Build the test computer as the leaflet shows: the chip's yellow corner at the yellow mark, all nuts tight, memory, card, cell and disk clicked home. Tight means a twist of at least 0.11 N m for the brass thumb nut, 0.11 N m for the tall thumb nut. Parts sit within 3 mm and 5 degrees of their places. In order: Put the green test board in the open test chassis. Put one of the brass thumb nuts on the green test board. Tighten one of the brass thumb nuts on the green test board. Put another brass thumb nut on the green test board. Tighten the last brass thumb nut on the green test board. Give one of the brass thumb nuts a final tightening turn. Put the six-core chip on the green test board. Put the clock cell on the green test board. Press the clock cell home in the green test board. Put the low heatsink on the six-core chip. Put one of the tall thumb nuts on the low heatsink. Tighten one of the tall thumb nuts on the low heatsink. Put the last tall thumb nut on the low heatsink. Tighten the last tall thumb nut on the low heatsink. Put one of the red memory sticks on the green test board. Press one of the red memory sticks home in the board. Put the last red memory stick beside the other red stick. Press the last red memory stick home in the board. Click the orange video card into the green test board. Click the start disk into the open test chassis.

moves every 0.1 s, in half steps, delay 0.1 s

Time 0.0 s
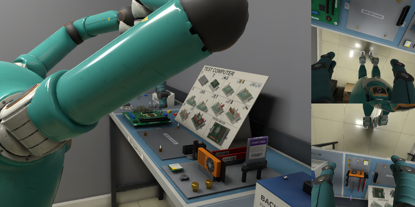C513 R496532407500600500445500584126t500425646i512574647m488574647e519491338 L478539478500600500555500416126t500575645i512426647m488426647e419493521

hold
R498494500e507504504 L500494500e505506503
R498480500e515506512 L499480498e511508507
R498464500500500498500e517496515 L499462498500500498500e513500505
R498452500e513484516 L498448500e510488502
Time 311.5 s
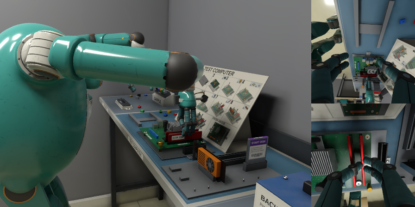C513 R529577473502600493535493407000t500491644i512507646m488507646e515516403 L486551547514593465594500535068t500543645i512458647m488458647e416502607

Rt500499500i500501500m500501500
Rt500498500i500502500m500502500
Rt500498499i500503499m500503499
hold
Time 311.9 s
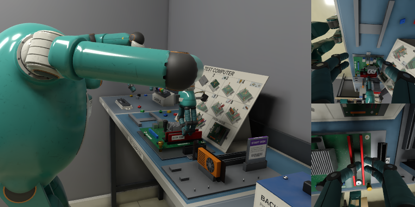C513 R529576473502600494535493407004t500488645i512509646m488509646e515516403 L486551547514593465594500535068t500543645i512458647m488458647e416502607

Ri500502500m500502500
Rt500499501i500503501m500503501
Rt500499501i500503501
Rt500498501
R498500500m500502500
R498496500t500498501
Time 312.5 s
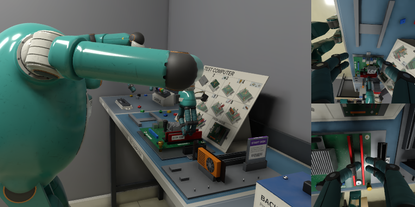C513 R529576473502600494535493407009t500487645i512513646m488513646e515516403 L486552547513593465594500535068t500543645i512458647m488458647e416503607

R500492500t500498501m500501500
R500486500
R500484500
R500488500
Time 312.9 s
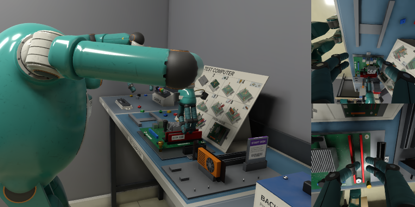C513 R529574473502600494535493407012t500485645i512513647m488514646e515515403 L486552547513593465594500535068t500543645i512458647m488458647e416503607

hold
Ri500501500
hold
R500498500t500496500i500505500m500504500
R500476498500504500500t500492500i500508500m500508500
R502456490500510500500
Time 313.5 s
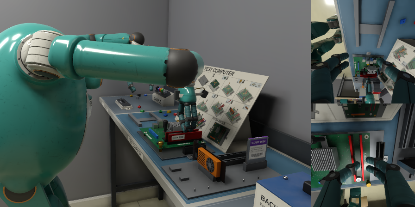C513 R529573473502600493536493407014t500484646i512515647m488515646e515514403 L486552547513593465594500535068t500543645i512458647m488458647e416503607

R510462461502532500500
R515478432501558502500
R517492416501570502500
R518498414500574502500
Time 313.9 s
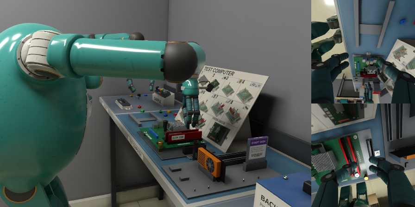C513 R531565465499600494511494401027t500477646i512522647m488522646e513510396 L486552547513593465594500535068t500543645i512458647m488458647e416503607

R518500414500576502500
R517500416498574501500
R518502414497574503500
R519502416497574503500
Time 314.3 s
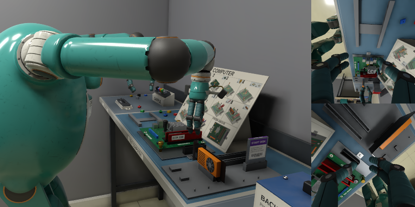C513 R535565446495600495455493411028t500477646i512522647m488522646e507508380 L486552547513593465594500535068t500543645i512458647m488458647e416503607

R518500422495568503500
R514502427493562502500e472480464
R511504439496552501500
R510504451496542501500
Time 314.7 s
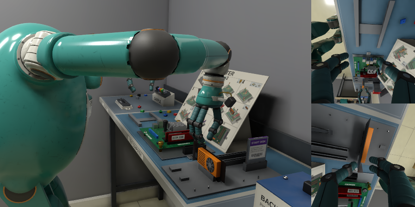C513 R538565428490599496417489445028t500477646i512522647m488522646e500505370 L486552547513593465594500535068t500543645i512458647m488458647e416502607

R505512470498524501500
R503512488498510500500
R500508498
R500504500500500500500
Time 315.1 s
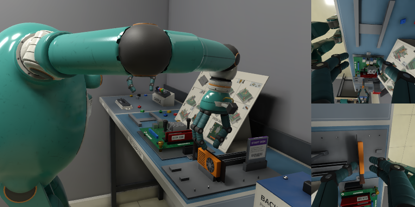C513 R540567421488599497407488465028t500477646i512522647m488522646e497504367 L486552547513593465594500535068t500543645i512458647m488458647e416502607

hold
hold
hold
R502512500
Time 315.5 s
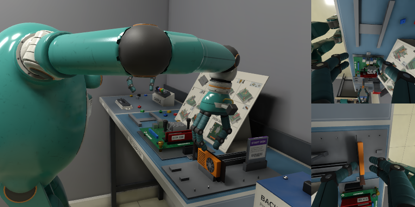C513 R540567421488599497407488465028t500477646i512522647m488522646e497504367 L486552547513593465594500535068t500543645i512458647m488458647e416502607

R501524502500502500500
R500528502
R500526502502500499500
R501522502
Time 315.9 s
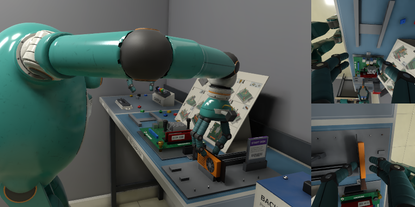C513 R540572422488599497407488466028t500477646i512522647m488522646e498506367 L486552547513593465593500535068t500543645i512458647m488458647e416502607

R502518500
R500510500
R500504500
hold
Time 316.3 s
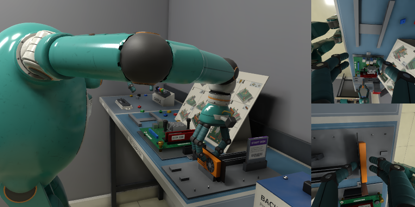C513 R540576422489599498407489465028t500477646i512522647m488522646e498507367 L486552547513593465594500535068t500543645i512458647m488458647e416502607

hold
Rt500504500i500496500m500496500
Rt500505500i500495500
Rt500505500i500495500m500496500
Rt500505500i500495500m500496500
Rt500505500i500495500m500496500
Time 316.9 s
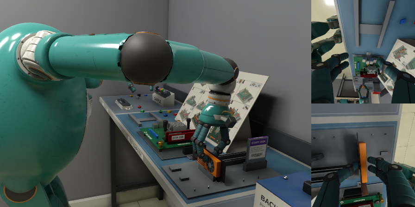C513 R540576422489599498407489465019t500482646i512517647m488518646e498507367 L486552547513593465594500535068t500543645i512458647m488458647e416502607

Rt500505500i500495500m500496500
Rt500501500i500495500m500496500
Rt500501499i500499499m500501500
Rt500515493i500489495m500491496
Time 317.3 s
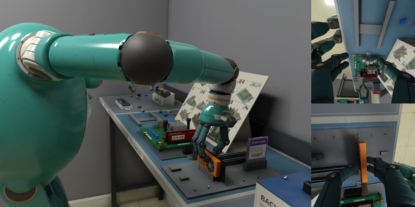C513 R540576422489599498407489465013t500484646i512514647m488515647e498507367 L486552547513593465594500535068t500543645i512458647m488458647e416502607

Rt500528485i500480490m500481491
Rt500536477i500472485m500473486
Rt500534478
Rt500533479i500472485
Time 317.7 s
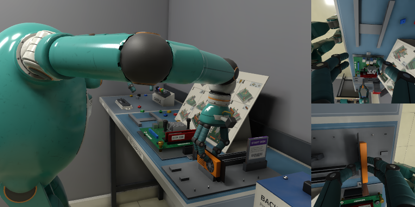C513 R540576422489599498407489465009t500487644i512514646m488514646e498507367 L486552547513593465594500535068t500543645i512458647m488458647e416502607

hold
hold
R500484500
R500468500
R500454502
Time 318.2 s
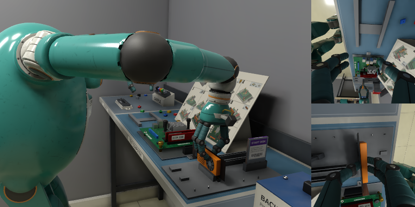C513 R540573422489599498407489465009t500487644i512514646m488514646e498507367 L486552547513593465594500535068t500543645i512458647m488458647e416502607

R497446505
R486448523
R474456545
R462472569
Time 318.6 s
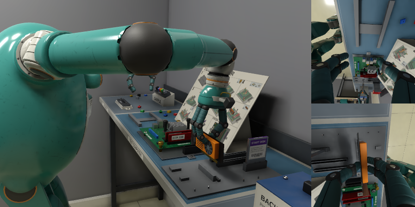C513 R538563425489599498407489465009t500487644i512514646m488514646e498503367 L486552547513593465594500535068t500543645i512458647m488458647e416502607

R452488585
R448496592
R447498594e534506552
R445498594
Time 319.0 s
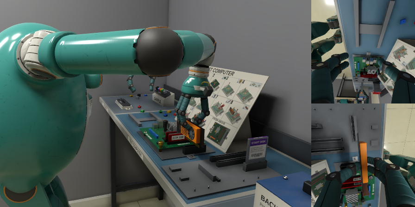C513 R527560444489599497407489465009t500487644i512514646m488514646e503504375 L486552547513593465593500535068t500543645i512458647m488458647e416502607

R446498592
R448498592
R447498594
R446498592
